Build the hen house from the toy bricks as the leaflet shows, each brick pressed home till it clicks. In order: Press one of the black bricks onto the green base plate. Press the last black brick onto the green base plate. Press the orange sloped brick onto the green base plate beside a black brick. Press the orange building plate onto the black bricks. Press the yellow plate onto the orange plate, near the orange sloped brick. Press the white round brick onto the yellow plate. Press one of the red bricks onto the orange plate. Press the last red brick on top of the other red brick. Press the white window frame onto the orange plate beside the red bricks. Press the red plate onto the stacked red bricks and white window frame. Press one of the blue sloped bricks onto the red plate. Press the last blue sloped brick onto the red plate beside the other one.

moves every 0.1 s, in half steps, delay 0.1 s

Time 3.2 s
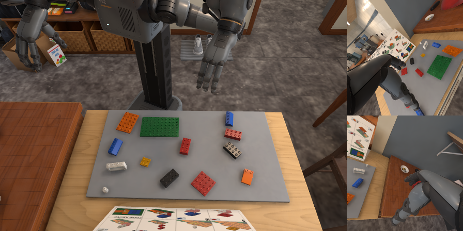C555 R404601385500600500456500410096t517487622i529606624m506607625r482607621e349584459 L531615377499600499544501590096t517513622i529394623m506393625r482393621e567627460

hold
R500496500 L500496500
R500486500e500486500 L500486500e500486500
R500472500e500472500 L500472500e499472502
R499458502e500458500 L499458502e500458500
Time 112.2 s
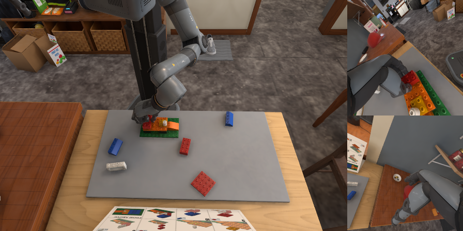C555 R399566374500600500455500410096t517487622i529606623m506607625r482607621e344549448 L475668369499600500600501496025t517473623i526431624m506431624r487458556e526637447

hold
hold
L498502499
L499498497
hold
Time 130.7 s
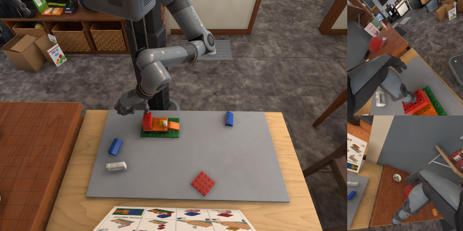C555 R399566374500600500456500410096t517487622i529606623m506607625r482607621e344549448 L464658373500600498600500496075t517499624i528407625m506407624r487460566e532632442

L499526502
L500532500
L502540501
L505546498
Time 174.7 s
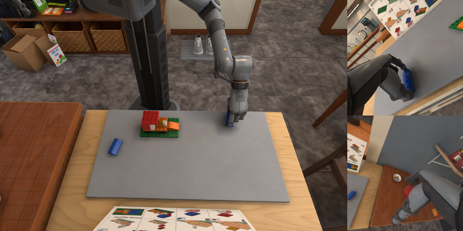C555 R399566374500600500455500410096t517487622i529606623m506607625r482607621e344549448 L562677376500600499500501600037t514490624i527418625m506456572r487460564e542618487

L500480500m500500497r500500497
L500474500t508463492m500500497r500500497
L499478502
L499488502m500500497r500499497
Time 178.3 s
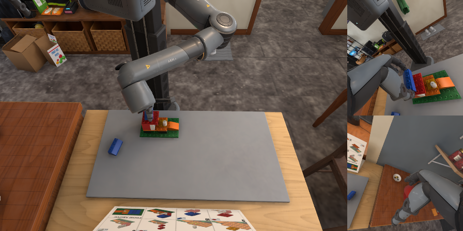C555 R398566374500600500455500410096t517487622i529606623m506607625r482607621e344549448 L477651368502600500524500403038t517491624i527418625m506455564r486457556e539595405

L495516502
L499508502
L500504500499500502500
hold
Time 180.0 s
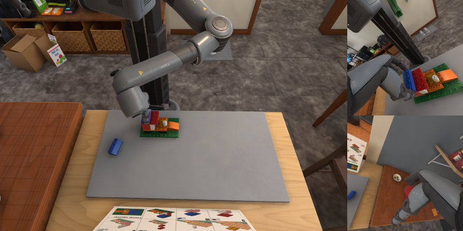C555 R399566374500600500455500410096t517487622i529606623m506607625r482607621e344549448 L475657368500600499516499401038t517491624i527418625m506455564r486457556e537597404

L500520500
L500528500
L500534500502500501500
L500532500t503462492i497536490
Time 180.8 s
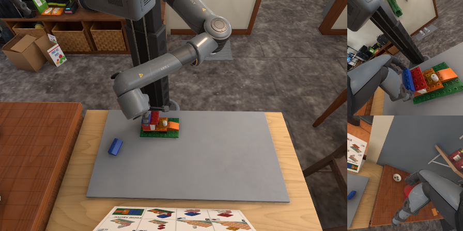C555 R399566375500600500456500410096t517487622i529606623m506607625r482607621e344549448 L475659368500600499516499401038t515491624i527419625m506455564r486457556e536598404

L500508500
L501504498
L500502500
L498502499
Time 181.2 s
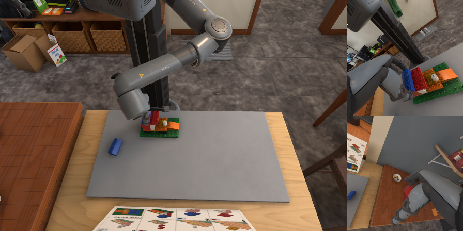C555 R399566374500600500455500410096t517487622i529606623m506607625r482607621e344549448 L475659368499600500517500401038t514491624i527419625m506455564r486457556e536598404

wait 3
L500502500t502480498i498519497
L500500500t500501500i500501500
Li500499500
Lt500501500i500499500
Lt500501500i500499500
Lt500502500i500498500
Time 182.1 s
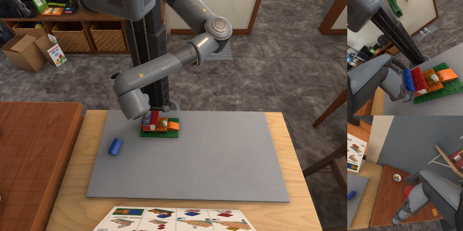C555 R399566374500600500455500410096t517487622i529606623m506607625r482607621e344549448 L475659368499600500516500401042t514494623i527416625m506455564r486457556e537598404

L499498502t501504500i500495500m500501503r500501503
L499482502499500497500t502505500i501492500m500501507r500501505
L500466500i501495500m500502507r500501505
L491456491500502500500m500500506r500501505e496472485
L475460483500504500500t501500500m500500504r500501505e480474472
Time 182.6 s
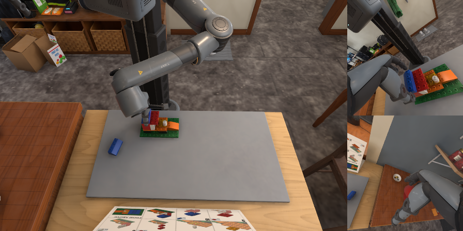C555 R399566374500600500455500410096t517487622i529606623m506607625r482607621e344549448 L475655368500600499516499401049t516498623i528409625m506456570r487458561e537596404

L450488465500510500500m500500503r500501504e451494459
L428522452500516500500m500500502r500501503e420510445
L413542440500520500500e396512440
L407550435500520500500e379520448
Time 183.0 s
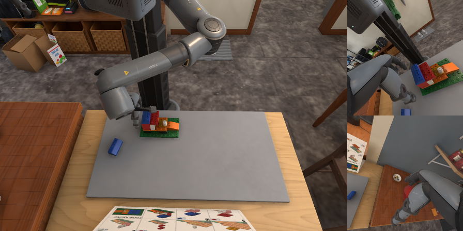C555 R399566374500600500455500410096t517487622i529606623m506607625r482607621e344549448 L465653362500600500509500400049t517498624i528409625m506457574r487459566e527594395

L408554438497520501500e372516458
L418556445497518501500e373508469
L441548460497514501500e397504483
L467540477497508501500e433510496
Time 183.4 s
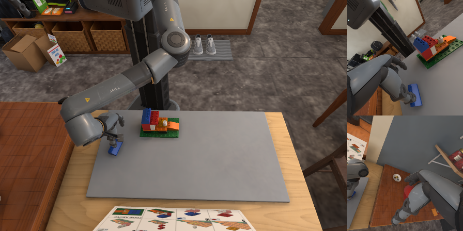C555 R398566374500600500455500410096t517487622i529606623m506607625r482607621e344549448 L446664348500600500495500400049t517498624i528409625m506456574r487460566e500597385

L487528489
R504500500 L499518497
hold
L502502501
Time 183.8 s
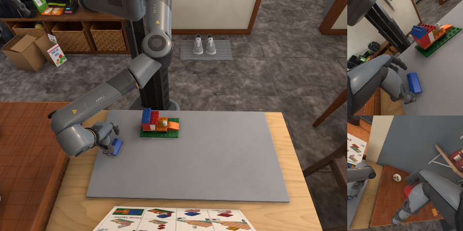C555 R399566374500600500455500410096t517487622i529606623m506607625r482607621e344549448 L442670345500600500491500400049t517498624i528409625m506456574r487460566e490599385

R497500501
L497500501
R499500502
hold
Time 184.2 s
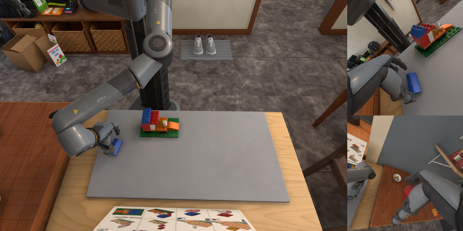C555 R399566374500600500455500410096t517487622i529606623m506607625r482607621e344549448 L442670345500600499492499400049t517498624i528409625m506456574r487460566e491599385

L500502500
L499510502
L498520504
L499528502
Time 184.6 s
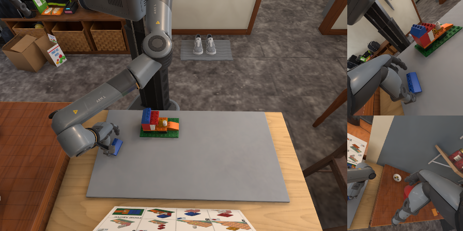C555 R399566374500600500456500410096t517487622i529606623m506607625r482607621e344549448 L442671345499600499492499400049t517498624i528409625m506456574r487460566e490599385

L497528501
L497518501
L500508500
L502504501
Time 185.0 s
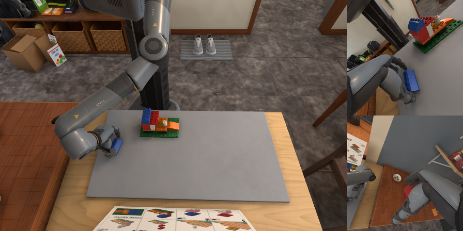C555 R399566374500600500455500410096t517487622i529606623m506607625r482607621e344549448 L441677345500600499492499400049t517498624i528409625m506456574r487460566e488601386

hold
hold
hold
Lt500494500i499506500
Lt500489500i499511500
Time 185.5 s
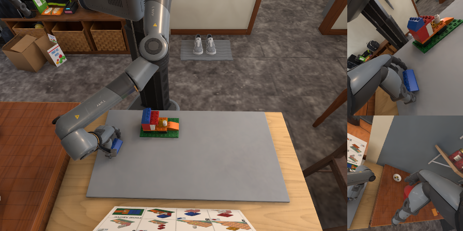C555 R399566374500600500455500410096t517487622i529606623m506607625r482607621e344549448 L442677346499600499492499400049t517498624i528409625m506456574r487460566e488601386

Lt500488500i499512500
Lt500498500i500502500
Lt501489500i499512499m500500499r500500499
Lt502474497i498526496m500500497r500500497
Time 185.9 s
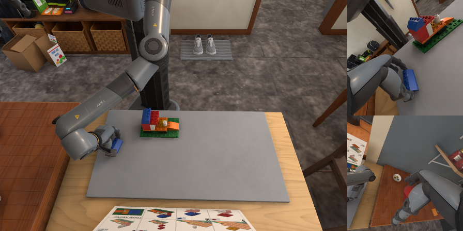C555 R399566374500600500455500410096t517487622i529606623m506607625r482607621e344549448 L442677346499600499492499400040t516492624i527416625m506456574r487460566e488601386

Lt503463493i497535491
Lt504464493m500500497r500500497
L500496500t506462492i497536490m500500497r500500497
L500488500m500500497r500500497
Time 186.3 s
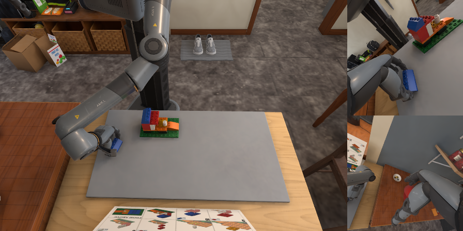C555 R399566374500600500455500410096t517487622i529606623m506607625r482607621e344549448 L442677346499600499492499400036t513490623i527418625m506456571r487460563e488601386

L498480499502500501500t508463492m500500497r500500497
L500474500
L500478500i497537490m500500497r500499497
hold
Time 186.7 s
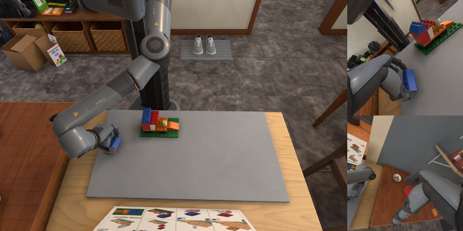C555 R399566374500600500455500410096t517487622i529606623m506607625r482607621e344549448 L441673345499600500492500400036t514490624i527418625m506456567r487460560e489600385

L499498502m500500497
Lm500499498r500499499
hold
L504492502
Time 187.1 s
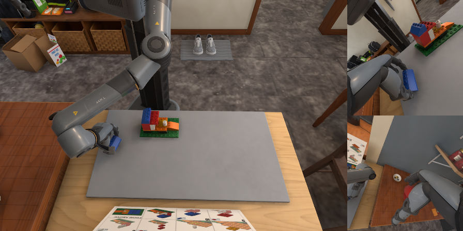C555 R399566374500600500455500410096t517487622i529606623m506607625r482607621e344549448 L441672345499600500492500400037t514490624i527418625m506456564r487458557e490600385

L509480504
L525462512500496500500
L549444524498492499500
L567432535500488500500t508462492m500500499r500499499e609466509
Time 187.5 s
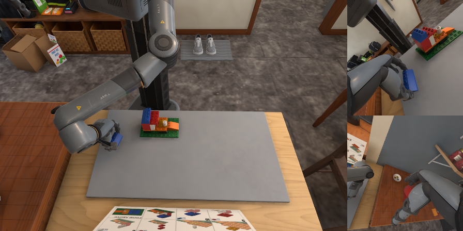C555 R398567374501600500455500410096t517487622i529606623m506607625r482607621e344549448 L445666347499600500493499400037t514490624i527418625m506455564r487458557e495598385

L579430543501486498500
L581432544501486498500
L577434542501486498500
L576450541503486499500
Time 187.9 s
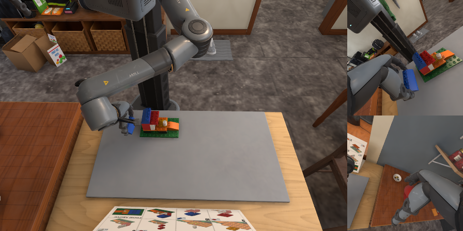C555 R399566374500600500456500410096t517487622i529606623m506607625r482607621e344549448 L461652356500600498503498400037t516490624i527418625m506455563r486457556e519590389

L580474541503486499500
L578500540501486498500
L571516537500488500500
L551528527502492501500
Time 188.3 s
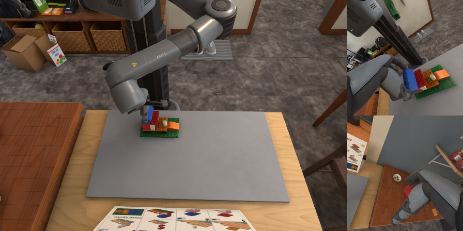C555 R399566374500600500456500410096t517487622i529606623m506607625r482607621e344549448 L478648365501600498513498401037t516490624i527418625m506455563r486457556e536581398

L526534515
L508532506501498498500
L502520501
L500510500
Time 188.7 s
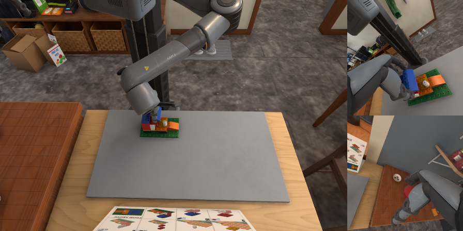C555 R399566374500600500455500410096t517487622i529606623m506607625r482607621e344549448 L483654368502600499516498401037t516490624i527418625m506455563r486457556e541579403

hold
L500500500
hold
hold
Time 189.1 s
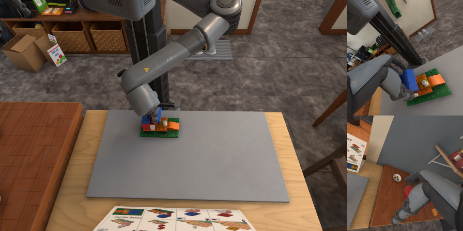C555 R399566374500600500455500410096t517487622i529606623m506607625r482607621e344549448 L483655368502600499516498401037t516490624i527418625m506455563r486457556e541580403

L493500501499500502500e497494496
L488500501
L488502501499498502500
L490504502
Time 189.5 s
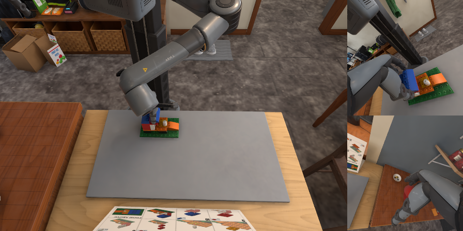C555 R399566374500600500455500410096t517487622i529606623m506607625r482607621e344549448 L481655368501600498516498401037t516490624i527418625m506455563r486457556e540579402

L495508502t508462491
L499512502
L500510500
hold
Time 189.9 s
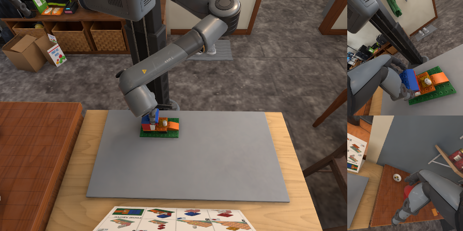C555 R399566374500600500455500410096t517487622i529606623m506607625r482607621e344549448 L480657368500600498517498401037t518490624i527418625m506455563r486457556e540581402

L500504500
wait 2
L500500500500502500500
L500498500t505462492
L500498500500504500500
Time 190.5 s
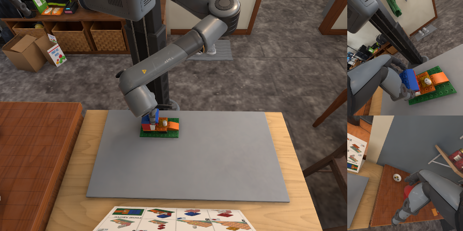C555 R399566374500600500456500410096t517487622i529606623m506607625r482607621e344549448 L480657368500600498517498401037t518490624i527418625m506455563r486457556e540581402

hold
L500502500
L500506500
L500506500
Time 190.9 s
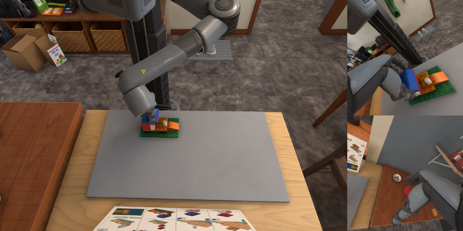C555 R399566374500600500455500410096t517487622i529606623m506607625r482607621e344549448 L480657368500600498515498401037t517490624i527418625m506455563r486457556e539581402

hold
hold
L500512500
L500520500
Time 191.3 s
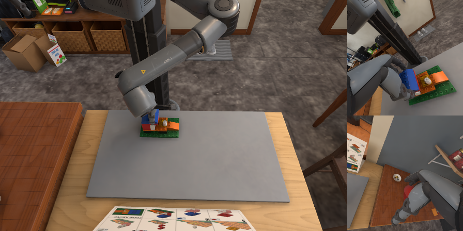C555 R399566374500600500455500410096t517487622i529606623m506607625r482607621e344549448 L480657368500600498515498401037t517490624i527418625m506455563r486457556e539581401

L500526500
L500534500502500501500t502462491
L500534500
L500534500
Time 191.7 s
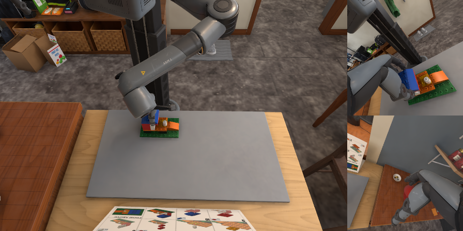C555 R399566375500600500456500410096t517487622i529606623m506607625r482607621e344549448 L480659368500600497515497401037t517490624i527418625m506455563r486457556e539582401

hold
L500526500
L500518500
L500510500
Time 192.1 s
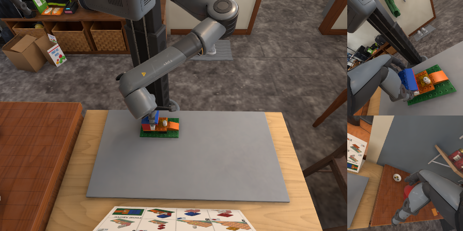C555 R399566375500600500456500410096t517487622i529606623m506607625r482607621e344549448 L480659368500600498515498401037t515490623i527418625m506455563r486457556e539583401

L500506500
L500502500
hold
hold
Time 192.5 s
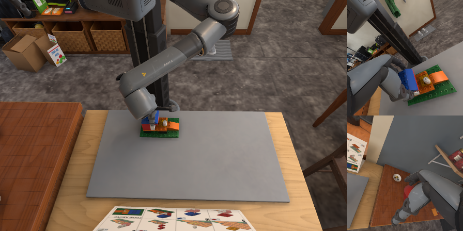C555 R399566374500600500455500410096t517487622i529606623m506607625r482607621e344549448 L480659368500600498515498401037t514490623i527418625m506455563r486457556e539583401

hold
L498502499t502480498i498519497
Lt501500500i500500501
R501500498 L500500500t500501500i500499500
L500498500500500500500t500501500i500499500
R500500500 L500490500t500502500i500499500
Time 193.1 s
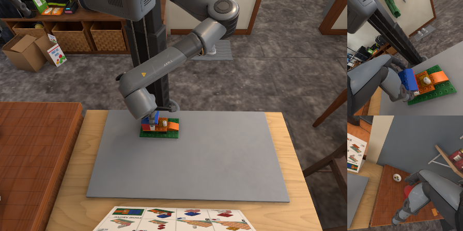C555 R399566374500600500455500410096t517487622i529606623m506607625r482607621e344549448 L480659368500600498515498401040t514492623i527416625m506455563r486457556e539582401

L500476500t500502500i500498500
L500452500t501507500i501492500m500501504r500501504
L500430500t502511500i501487500m500500506r500503506
L500422500t502513500i501486500m500499507r500502507
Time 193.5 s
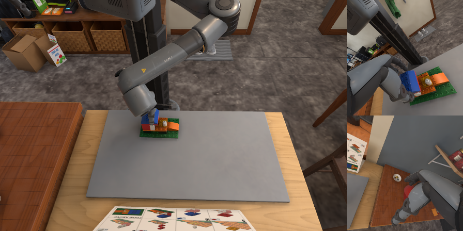C555 R399566374500600500455500410096t517487622i529606623m506607625r482607621e344549448 L480654368500600498515498401045t514495623i527413625m506456564r486457557e540580402

L500426500t502514498i501488498m500500506r500501506
L497444501m500500505r500500504
L498466499i500497499m500501504r500500503
L501484498
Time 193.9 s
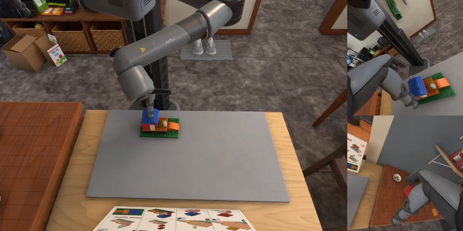C555 R399566374500600500455500410096t517487622i529606623m506607625r482607621e344549448 L480639368500600498515498401068t517511622i529398625m506456572r487460565e541573403

hold
hold
R499500502
hold
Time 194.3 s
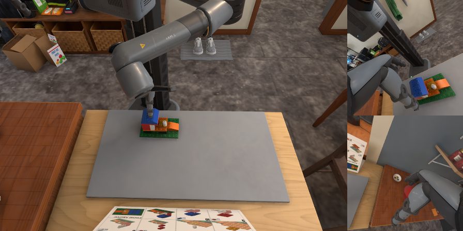C555 R399566374500600500455500410096t517487622i529606623m506607625r482607621e344549448 L480636368500600498515498401071t517513621i529395624m506456574r487460567e542572403

hold
hold
hold
hold
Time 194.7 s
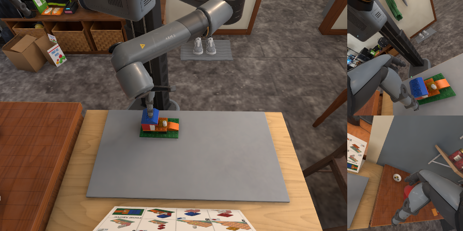C555 R399566374500600500455500410096t517487622i529606623m506607625r482607621e344549448 L480636368500600498515498401071t517513621i529395624m506456574r487460567e542572403

hold
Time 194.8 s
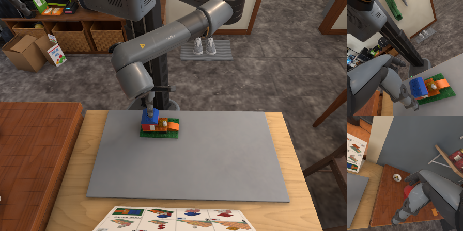C555 R399566374500600500455500410096t517487622i529606623m506607625r482607621e344549448 L480637368500600498515498401071t517513621i529395624m506456574r487460567e542572403

hold
hold
hold
hold
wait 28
done
